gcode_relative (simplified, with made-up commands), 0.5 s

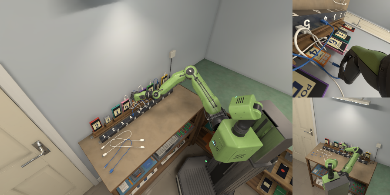R 620 -505 174, 52 -82 -22, 84 55 -6, 0, tips 16 39 107, 19 52 109, 7 45 63, -10 43 55. Base. Camera 575 397 1041, -5 -70 -72, -99 10 -3

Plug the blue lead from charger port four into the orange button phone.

G91 G1 X-4.1 Y1.1 Z-8.2 A0.0 B0.5 C-0.6 S0.0
